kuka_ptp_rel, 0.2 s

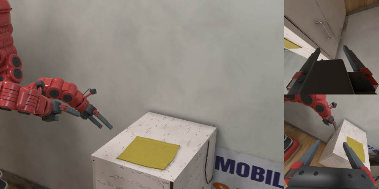R joints 39 28 -20 4 52 -33 74, 674 -16 1036, -6 82 -57, 91 28 30, 80. L joints 12 7 -26 25 -71 -27 -129, 647 263 867, 45 45 -77, -88 34 -32, 80. Torso joints 680. Camera 1497 -916 1590, -45 81 -36, 87 49 1

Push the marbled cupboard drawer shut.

END
